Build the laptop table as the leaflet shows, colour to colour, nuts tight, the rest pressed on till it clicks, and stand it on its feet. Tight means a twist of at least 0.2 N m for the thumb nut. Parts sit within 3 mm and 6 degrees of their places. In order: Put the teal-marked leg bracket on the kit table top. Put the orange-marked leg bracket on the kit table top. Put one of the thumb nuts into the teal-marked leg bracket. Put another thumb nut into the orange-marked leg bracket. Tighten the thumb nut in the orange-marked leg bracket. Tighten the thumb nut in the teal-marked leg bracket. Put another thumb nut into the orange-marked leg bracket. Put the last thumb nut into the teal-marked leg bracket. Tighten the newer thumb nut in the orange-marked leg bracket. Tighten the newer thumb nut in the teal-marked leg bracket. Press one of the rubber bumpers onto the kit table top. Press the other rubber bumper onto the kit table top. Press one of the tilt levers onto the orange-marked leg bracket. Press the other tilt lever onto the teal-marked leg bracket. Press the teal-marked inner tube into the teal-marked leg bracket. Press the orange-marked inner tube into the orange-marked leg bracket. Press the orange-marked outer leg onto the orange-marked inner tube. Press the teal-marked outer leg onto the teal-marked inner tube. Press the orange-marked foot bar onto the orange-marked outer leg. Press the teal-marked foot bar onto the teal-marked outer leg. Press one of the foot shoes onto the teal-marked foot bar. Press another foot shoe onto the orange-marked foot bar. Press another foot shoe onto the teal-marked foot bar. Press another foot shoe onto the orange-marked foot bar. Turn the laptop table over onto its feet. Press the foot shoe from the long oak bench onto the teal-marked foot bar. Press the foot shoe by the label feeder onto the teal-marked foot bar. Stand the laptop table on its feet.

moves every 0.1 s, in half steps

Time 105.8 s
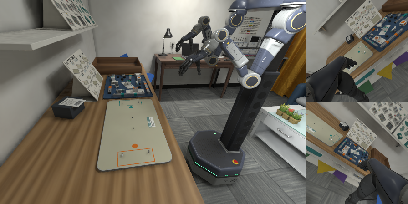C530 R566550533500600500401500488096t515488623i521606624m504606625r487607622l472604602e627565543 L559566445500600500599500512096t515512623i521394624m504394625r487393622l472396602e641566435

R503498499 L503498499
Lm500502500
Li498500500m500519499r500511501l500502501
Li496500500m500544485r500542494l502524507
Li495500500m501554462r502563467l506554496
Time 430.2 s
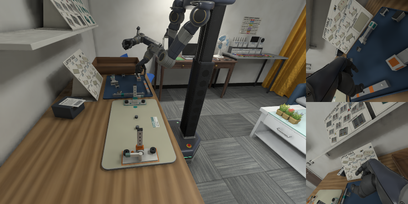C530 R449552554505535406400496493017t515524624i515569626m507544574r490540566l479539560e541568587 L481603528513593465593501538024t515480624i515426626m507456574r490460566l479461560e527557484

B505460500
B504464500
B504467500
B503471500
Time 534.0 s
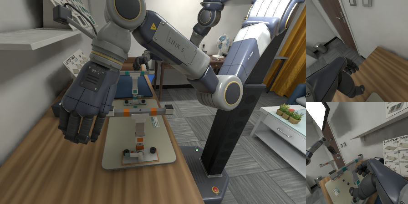C530 R488572478530544415417468454048t515515624i521579626m504579625r488579621l472581609e560563498 L464552309474593526520479596048t515485624i521421626m504421625r488421622l473419609e548541335

B504525495
B502512497
hold
hold
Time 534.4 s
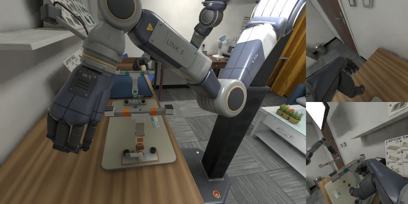C530 R488572473530543415417468455048t515515624i521579626m504579625r488579621l472581609e560563492 L463551304474593526521479595048t515485624i521421626m504421625r488421622l473419609e547541328

hold
hold
R502498492501500498500
hold
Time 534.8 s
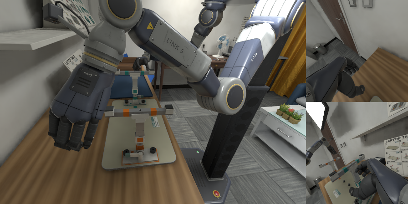C530 R488572473530543415416469455048t515515624i521579626m504579625r488579621l472581609e560563492 L463551304474593526521479596048t515485624i521421626m504421625r488421622l473419609e547541329

hold
hold
R485536490486510483500 L523504517514514517500
R471570475475520468500 L543516526526530535500
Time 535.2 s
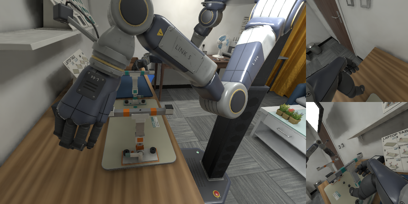C530 R486577471529534411412474461048t515515624i521579626m504579625r488579621l472581609e560563491 L466552307468588535530475592048t515485624i521421626m504421625r488421622l473419609e550544329

R468582466470524463500 L552534529530534542500
R467582465470526463500 L552548529532534541500
R467582465472524464500 L550564530532532541500
R470576467475522466500 L546572532531530540500
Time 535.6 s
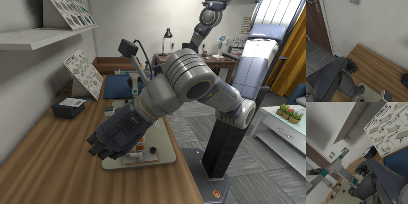C530 R478594463518506402402494482048t515515624i521579626m504579625r488579621l472581609e557563488 L476564314456565563561470573048t515485624i521421626m504421625r488421622l473419609e569560339

R485548462483516477500 L544574531528528536500
R497518460493508492500 L542574528525528534500
R504504472 L540574527524526531500
L538572526524526531500
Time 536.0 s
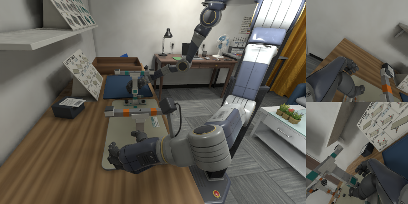C530 R476598456513500401401500487048t515515624i521579626m504579625r488579621l472581609e558564485 L485580321458539582581476553048t515485624i521421626m504421625r488421622l473419609e579566350

L536568527524526531500
L535566528522526530500
L533558527520524530500
L530548524521522528500
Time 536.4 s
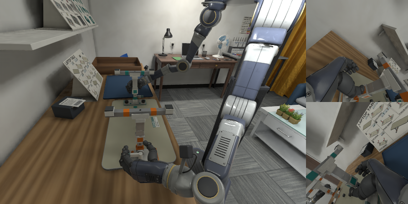C530 R476598456513500401401500487048t515515624i521579626m504579625r488579621l472581609e558564485 L492593328469515594594489533048t515485624i521421626m504421625r488421622l473419609e578565348

L528538520519520524500
L522528522515518522500
L511516534510512515500
L500506541503506506500
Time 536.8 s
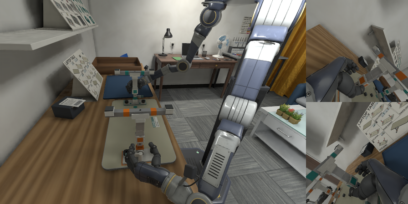C530 R476598456513500401401500487048t515515624i521579626m504579625r488579621l472581609e558564485 L496597332478501597597500522048t515485624i521421626m504421625r488421622l473419609e573562342

L500502530
L501500510500500500500
hold
hold
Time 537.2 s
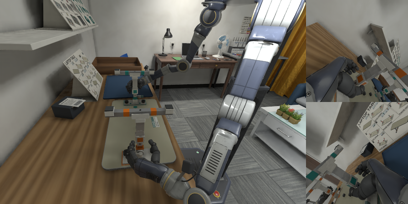C530 R476598456513500401401500487048t515515624i521579626m504579625r488579621l472581609e558564485 L496598336479501598598500521048t515485624i521421626m504421625r488421622l473419609e573563344

hold
L502498501
hold
R501498498
hold
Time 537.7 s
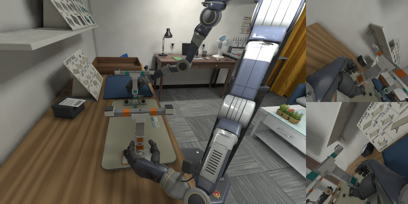C530 R476598456513500401401500487048t515515624i521579626m504579625r488579621l472581609e558564485 L496598336479501598598500521048t515485624i521421626m504421625r488421622l473419609e573563344

hold
hold
R505500487 L498498515
R506498473 L495498529
R505498471 L493498533
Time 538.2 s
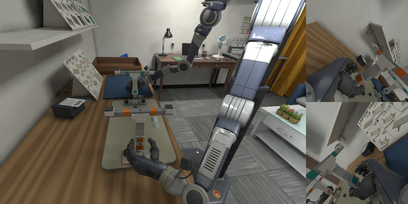C530 R476598453513500401401500487048t515515624i521579626m504579625r488579621l472581609e559565483 L495598339479501598598500521048t515485624i521421626m504421625r488421622l473419609e574564347

R505498475 L494498527
R504498480 L497500521500502500500
R503498486498500499500 L497500517
R502500492
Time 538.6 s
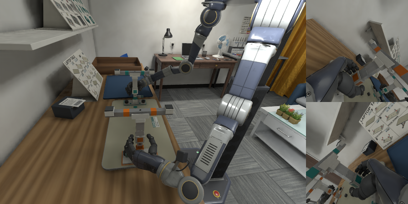C530 R477598448513500401401500487048t515515624i521579626m504579625r488579621l472581609e561566481 L494598344480501598598500520048t515485624i521421626m504421625r488421622l473419609e575565350

hold
R502498501 L502498501
Rt500506500i500495500m500496500r500496500l500496500 Lt500496500i500505500m500504500r500504500l500503500
Rm500495500r500495500l500495500 Lt500495500i500506500m500505500r500505500l500504500
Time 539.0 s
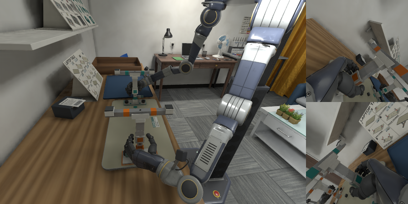C530 R477598448513499401401500487043t515518624i521576626m504577625r488577621l472579609e561566481 L493598344480501598598500520044t515483624i521424626m504423625r488423622l473421609e575565350

Rt500506500i500495500m500495500l500495500 Lt500495500i500506500m500505500r500505500l500504500
Rt500504500i500494500m500495500r500496500l500495500 Lt500496500i500506500m500505500r500505500l500504500
Rt500504500i500494500m500495500r500496500l500495500 Lt500497500i500506500m500505500r500505500l500504500
Rt500499500i500494500m500495500r500496500l500495500 Lt500497500i500504500m500505500r500505500l500504500
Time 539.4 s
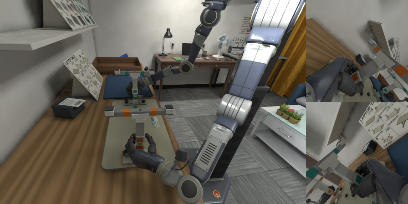C530 R477598448513499401401500487033t515522625i521570626m504571625r488571621l472572609e561566481 L493598344479501598598500521034t515478624i521430626m504429626r488429622l473426609e575565350

Ri500499500m500495500r500496500l500495500 Lt500497500i500501499m500501500r500505500l500504500
Rt500501500i500498500m500501500r500494500l500494500 Lt500499500r500505500l500504500
Rt501515497i500493498m500499499r500494500 Lt500489498i500509498m500504499r500506500l500507500
Rt502527493i499486496m500495498 Lt501478494i500516497m500508498r500504499
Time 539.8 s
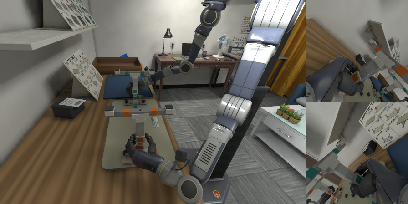C530 R477598448513499401401500487032t515522624i521569626m504570625r488566621l472566609e561566481 L493598344479501598598500521032t515477624i521430625m504430626r487433622l472431609e575565350

Rt503533488i499482494m500491497 Lt502476493i500516496m500508497r500505498
R502494501 L503494502t502474492i499517495m500508497r500505498
R502488501t503532489i500480494m500490497r500498500l501499500 L503488502t502472490i499519494m500509496
R502482501t503531489r500497500 L503482502t503470490m500510497
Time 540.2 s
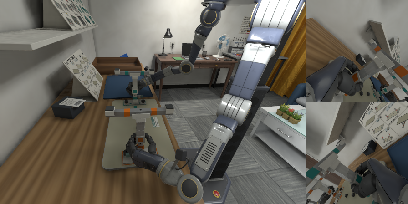C530 R477597448513500401401501487029t514525624i521568626m503570625r487565622l472565609e562566481 L493597345480501598598499520029t514476624i521432625m504431625r487435621l472435609e576565350

R502478501500500500500t504531489m501490497 L503476499502500501500t504470489
R502472501501500494500 L503472499503500495500m501509497
R502466501502500488500t506531489r501494498 L502466501502500488500
R502466501502500485500 L502464501503500483500
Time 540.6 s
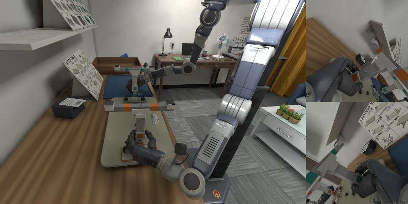C530 R477592448513500401401508487029t513525624i522568626m504570625r487565622l473565609e566567480 L493592344480501598598493520029t513475624i521432625m504430625r487435621l472435609e578566353

R500468500501500482500 L500466500503500481500
R499468502503500479500 L499468502503500479500
R499468502504500477500t507532489i498481494 L500468500504500477500t507470489m500510496r501504499
R500468500503502474500 L500468500505500475500
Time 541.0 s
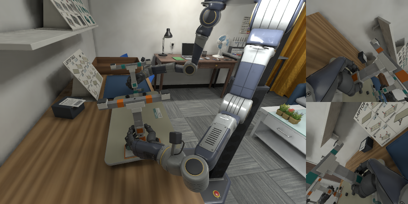C530 R476586448513501401403522488029t512525624i521568626m504570625r487565622l473565609e568567479 L493586344480502598595478520029t512475624i521432625m504430625r487434622l472435609e580567355

R502466501504502472500 L500468500504500472500
R501466503505500471500t509532489 L500468500505500471500e503498490
R499470502503500470500 L500468500505500471500t508470489
R497472501504500468500 L498470499506500469500
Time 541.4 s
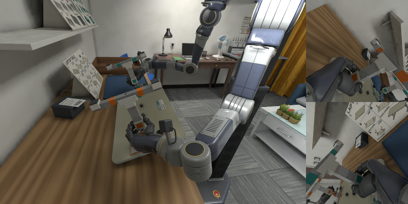C530 R475579447513501401412546489029t512525624i520568626m504570625r487565622l473565609e568567479 L492579344480503598587454519029t512475624i521432626m504430625r487434622l472435609e581567354

R497474501504500468500 L500472500507500467500
R499474502504500468500 L500476500505500466500t510470489
R500478500505500466500t510532488e479494518 L500478500505500466500
R500482500506500464500 L500480500507500467500
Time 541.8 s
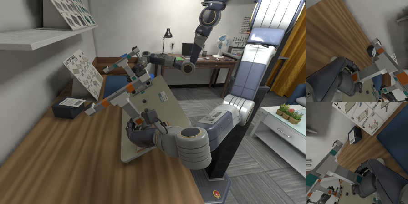C530 R475575447513502401426567492029t512525624i521568626m504570625r487566622l473565609e565566482 L491575344481504598572433517029t512475624i521432626m504429625r487433622l472435609e579566351

R501484503506500464500 L499484502506500464500
R499490502504500463500t512531488 L500490500506500464500
R500494500504500463500 L500494500506502464500
R500496500506500464500 L500496500506502464500t512470489m500512496
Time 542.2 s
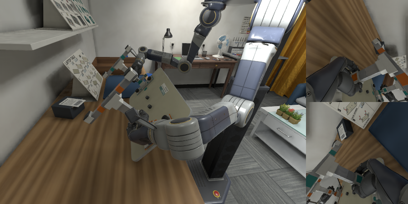C530 R474574447514503401446584495029t512525624i521568626m504571626r488566622l473565609e559565484 L490574344482505598552416513030t512475624i522432626m504429625r487433622l472435609e575564346

R499498502506500464500 L500498500506500464500
R501504503505500466500 L500504500506500464500
R502506501505500466500t513531489m500488496r500492497 L500506500505500466500
R502510501505500466500 L502510501505500466500
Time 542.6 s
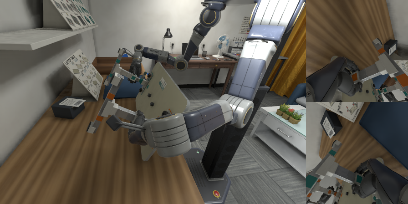C530 R473576447514503401469595499029t512525624i521568626m504571626r487566622l473565609e553562487 L490576344483505598529405510030t512475624i522432626m504429625r487433622l472435609e570561342

R501512503504500468500 L502512501505500466500t514470489i498519494r501506498
R502514501504500468500 L502512501506500469500
R502514501504500468500t514531489r501493497 L502514501505500471500
R502514501506500469500 L502514501504500472500
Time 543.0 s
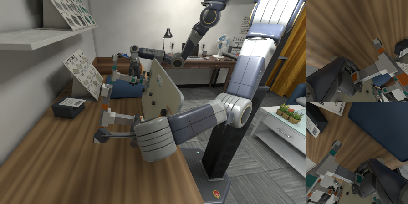C530 R473579447515503401489599501029t512525624i521568626m504571626r487566622l473565609e547559488 L489579344484505599510401507030t513475624i521432626m504429625r488433622l472435609e566558339

R502514501505500471500 L503514499504500472500
R503514502504500472500 L503514499504500472500
R503514502504500477500t515531488m499488496r500494498 L502514501505500475500
R503512502503500479500 L503512502503502479500t514470489r500505498
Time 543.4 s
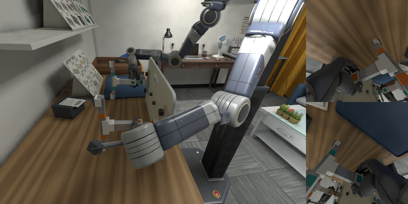C530 R473584447515503401509600505029t513525624i521568626m504571626r488566621l473565609e542556489 L489584344485505599489401503030t513475624i521432626m504429625r488433622l472435609e562556336

R503510502503500481500 L504510500503500481500
R503504502502500488500 L503504499502500488500
hold
hold
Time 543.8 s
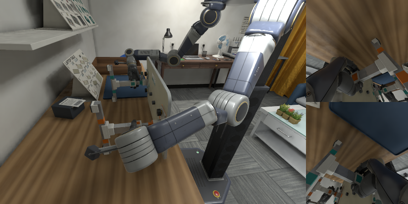C530 R473586447515503401515599506029t514525624i521569626m504571626r488566621l473565609e540555489 L489586344486505599484401502030t514475624i521431626m504429625r487433621l472435609e559554335

hold
R503502502502500492500 L504502500501500494500
R503508502502500488500 L504510500501500489500
R503510502502500488500 L503512502502500488500t514470488r501504499
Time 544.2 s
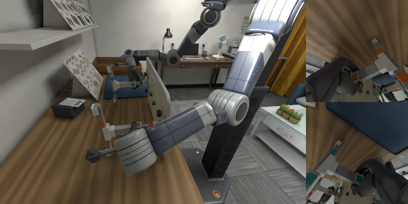C530 R473587447515504401518598507029t514525624i521569626m504571626r488566621l473565609e539554489 L489587344486505599481402502030t514475624i521431626m504429625r487433621l472435609e559553335

R503510502502500488500 L502510501502500488500
R503510502501500489500 L504510500501500489500
R503508502500500491500 L504510500502500492500
R503508502502500492500 L504510500502500492500
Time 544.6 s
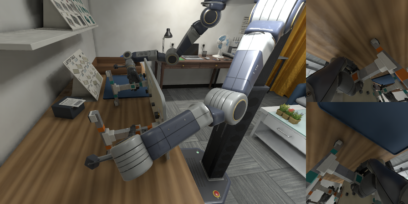C530 R473590447516504401524597507029t515525624i521569626m504571626r488566621l473565609e537552488 L489591344486504599475403501030t516474624i521431626m504429625r488434621l472435609e557552334

R503510502502500497500t510523493i499484496m500491497r500496499 L504510500500500496500t510478493i499516496m499509497r500503499
Rt504508498i500495499m500497499r500499500 Lt503492498i500505499m500503499r500501500
Rt500499500i500501500m500501500r500501500l500501500 Lt500501500i500499500m500499500r500499500l500499500
Rt500498500i500502500m500502500r500502500l500503500 Lt500501500i500497500m500498500r500498500l500497500
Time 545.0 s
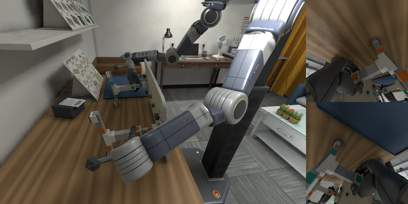C530 R473592447516504401524597508033t515523624i521570626m504572626r488567621l473565609e536552488 L489592344486504599474403501033t515477624i521430626m504428626r488433622l472434609e556551334

Rt500498500i500503500m500503500r500503500l500504500 Lt501502500i500497500m500497500r500496500l500496500
Rt500497500i500504500m500504500r500504500l500505500 Lt501503500i500496500m500496500r500495500l500495500
Rt500490500i500509500m500509500r500511500l500514500 Lt500510500i500492500m500491500r500489500l501487500
Rt500492500i500507499m500506499r500510500l500513500 Lm500495500l500488500
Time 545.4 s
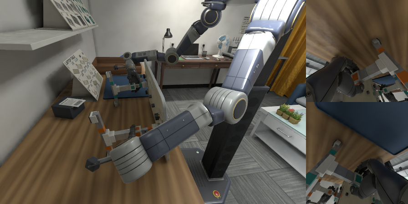C530 R473592447516504401525596508046t515517624i521577626m504579626r488575622l473577610e536552488 L489592344486504599473404501047t516483624i521423626m504420626r488424622l473423610e556551334

Rm500502499r500507500 Lt499505500
hold
R502498505 L504498497m500501500l500499500
R497498530 L507498472
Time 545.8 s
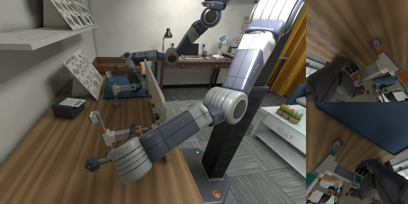C530 R472592448516504401525596508051t515514624i521580625m504580625r488579622l473582609e536552489 L489593343486504599473404501051t515486624i521420626m504420626r488420622l472418610e556551334

R494496556 L509494443
R492486564 L511484435
R492478564t500505500i500496500m500496500r500496500l500496500 L512476438t500496501i500505500m500505500r500504500l500503500
R498472558499498502500t500511500i500489500m500489500r500490500l500490500 L511466447500500504500t500493501i500508500m500508500r500507500l500506500
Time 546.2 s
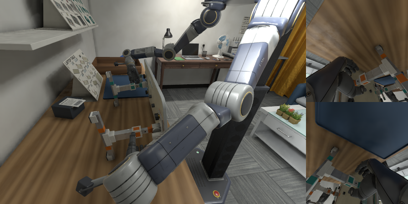C530 R470589461516504401525596508049t515515624i521579625m504579625r488579622l473581609e532547494 L491590330486504599473404500049t515485624i521421626m504422626r488421622l472419610e552543326

R505466549499498506500t501509500i499496500m500499500r500495500l500495500e501488530 L512456458500500509500t501491499i500505499m500503499l500506500
R521458537497498517500t500501500i500498500m500499500r500498500e532516525 L508442477498498520500t500498500i500504500m500503500r500502500l500501500e527510488
R539454524495498525500t500502500i500497500m500496500r500497500l500497500 L510426494499496531500t500496500i500504500m500505500r500504500l500504500e551530494
R550448521494498531500t501509498i500494499m501496499 L517416503500496541500i500504500m500505500r500504500e563536498
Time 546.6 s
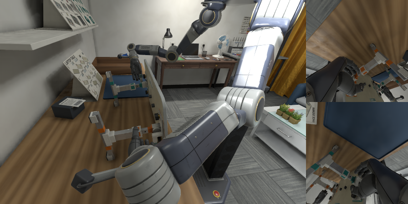C530 R474581469517504401514599507036t515521624i521572625m504573625r488572622l473574609e539550499 L492577324484503599488401501035t515479624i521429626m504428625r488427622l472424610e559545323

R555442524493496537500t500502500i500498500m500498500l500498500e568540506 L523410504500496550500t500492498i500505499m500502499l500504500e565534502
R562442525492494548500t500505499i500497499m500499500l500499500e576536512 L530416503498496556500t501480494i500511497m500505498e568532506
R568448526491494554500t501514497i500492499m500496500e584534510 L536430502498496561500t500501500i500499500m500501500e573530508
R567458523490494556500t500501500i500499500m500500501e584528505 L540448502500496562500i500496501m500499501e575530514
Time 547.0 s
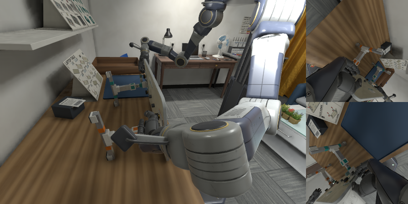C530 R490568476518506402473596501017t516534622i521564624m504568625r488569622l473572609e557559500 L500558324480497598535406504020t516468623i521434625m504433624r488431622l472428610e575553324

R562472521489492558500t500507499i500496500m500498500e580522501 L544464504500496562500t499510503m500498501e571530525
R552490517489492558500t499490502i500505501m500500501e572520490 L544486504500494562500e556534543
R542506512490494556500e558520470 L543504501500494562500
R528522507491494554500 L540522502499496559500
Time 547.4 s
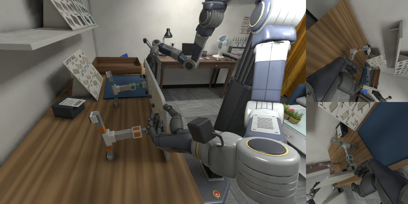C530 R500566479520506402438579493025t515528624i521567625m504569626r488569622l473571609e573564497 L508555325480489597570429507029t515475624i521431625m504431625r488431622l472428610e588560333

R518536501491494552500 L536536502498496556500
R509548496493494549500 L529548502499496555500
R501556494493496546500 L522556501500496550500
R491564491494496544500 L515562502498496545500
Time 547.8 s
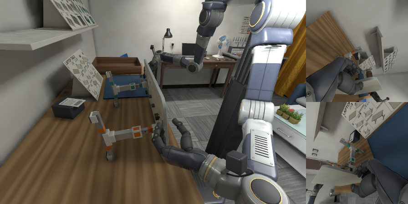C530 R501578478521508403412545485029t515525624i521569625m504569626r488569622l473571609e577567488 L515567325483481597594467510029t515475624i521431625m504431625r488431622l472428610e590564343

R483570489496496541500 L510560506497496539500
R477574487495496538500 L504540521499498527500
R476572482495496534500 L498516536499500513500
R487552470496498523500 L498502529499500506500
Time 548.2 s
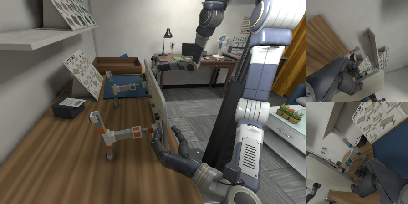C530 R496594474522510403404519480029t515525624i521569625m504569626r488569622l473571609e574566491 L515574330485479597598484512029t515475624i521431625m504431625r488431622l472428610e589565346

R498528462499500513500
R504512472
R504502489
hold
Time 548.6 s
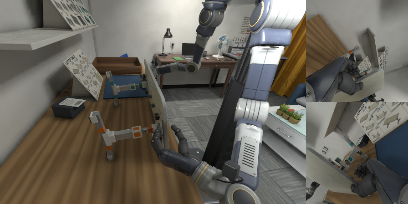C530 R496597469521511403403515480029t515525624i521569625m504569626r488569622l473571609e574567488 L515574330485479597598485512029t515475624i521431625m504431625r488431622l472428610e589566347

hold
hold
hold
R505500487 L499496513
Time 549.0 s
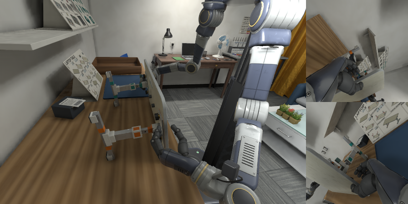C530 R496597469521511403403515480029t515525624i521569625m504569626r488569622l473571609e574567488 L515574330485479597598484512029t515475624i521431625m504431625r488431622l472428610e589566347

R507502472 L498494529
R506502469 L499492531
R506502473 L499492527500498500500
R506500481 L497494521
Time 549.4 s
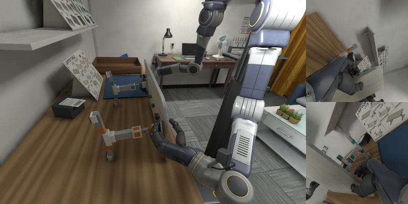C530 R497597463521511403403515480029t515525624i521569625m504569626r488569622l473571609e577568484 L514573336484479597598484513029t515475624i521431625m504431625r488431622l472428610e590567353

R506500485 L498496515
L500498509
R501500498
hold
Rt500503500i500497500m500495499r500496500l500496500 Lt500495500i500504500m500504500r500504500l500504500
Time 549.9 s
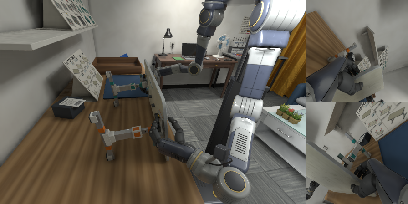C530 R497598461521510403403516480029t515525624i521569625m504569626r488569622l473571609e577568483 L513573338484479597598484513029t515475624i521431625m504431625r488431622l472428610e590568355

Rt500504500i500496500m500494499r500495500l500495500 Lt500494500i500505500m500505500r500505500l500505500
Rt500504500i500496500m500494499r500495500l500495500 Lt500494500i500505500m500505500r500505500l500506500
Rt500504500i500496500m500495500r500495500l500495500 Lt500495500i500505500m500505500r500505500l500506500
Ri500496500m500496500r500495500l500495500 Lt500496500i500505500m500505500r500505500l500506500
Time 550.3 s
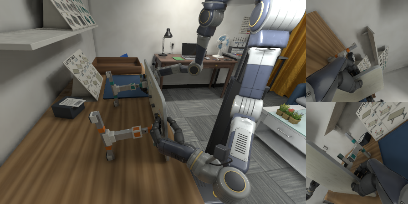C530 R497598461521510403403516480018t515529624i521564625m504562625r488563622l472565609e577568483 L513573338484479597598484513016t515468625i521437625m504437625r488437622l472435610e590568355

Rt500503500i500495500m500496500r500495500l500495500 Lt500496500i500505500m500505500r500505500l501506500
Rt500503500i500495500m500501500r500495500l500495500 Lt500500499m500499500r500505500l501506500
Rt500504500i500495500r500500499l500494500 Lt501491498i500504499m500502499r500501499
Rt500502500i500499500m500498500r500499499l500496500 Lt502480493i499508497m500505498r500503499l500502499
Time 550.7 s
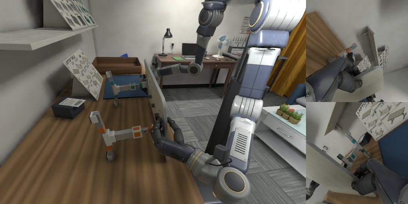C530 R497598461521511403403515480014t515531624i521560626m504561625r487559622l472559609e577568483 L513573338484479597598484513014t515468625i521440626m504439626r488440622l472441610e590568355

Rt501512497i499494498m500495499r500497499 Lt503469487i499514494m500508496r500504498l500502499
Rt502522491i499488495m500492497r500497499 Lt504468485i499515493m500508496l500503499
Rt503530487i499483493m501491496r501495498 Lt504468485i499517493m500509496r501505498l501503499
Rt503529487m501491496 Lt504469486
